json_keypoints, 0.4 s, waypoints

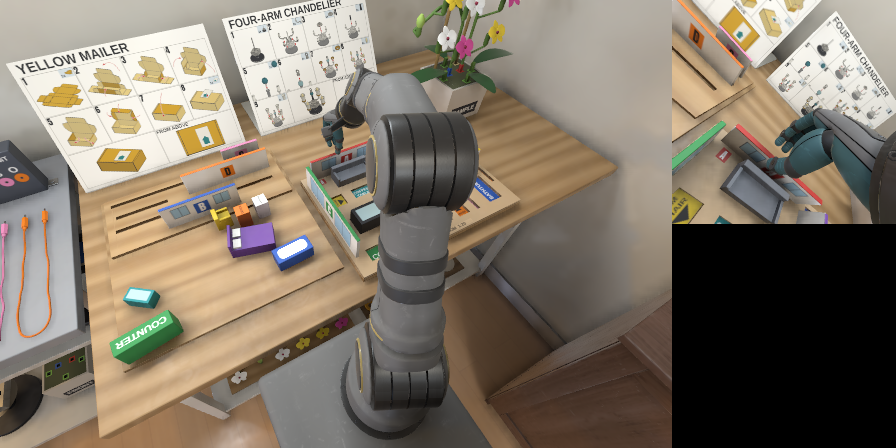R 538 -161 112, -1 0 -100, 100 -3 -1, 19, tips 13 23 105, 17 55 106, 3 55 106. Base. Camera 5 123 613, 53 -28 -80, -48 -88 0
{"arm": {"points": [539.3, -160.8, 232.1, 518.1, -160.5, 112.4, 557.2, -161.5, 111.8], "thumb": [12.5, 23.4, 105.1], "index": [17.4, 55.0, 105.8], "middle": [3.1, 55.1, 105.5]}, "base": [0.0, 0.0, 0.000]}

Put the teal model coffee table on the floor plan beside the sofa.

{"arm": {"points": [495.7, 8.8, 243.3, 455.7, -4.2, 123.8, 533.2, 20.2, 122.8], "thumb": [12.5, 2.1, 104.2], "index": [17.4, 76.1, 105.8], "middle": [3.6, 76.4, 104.6]}}
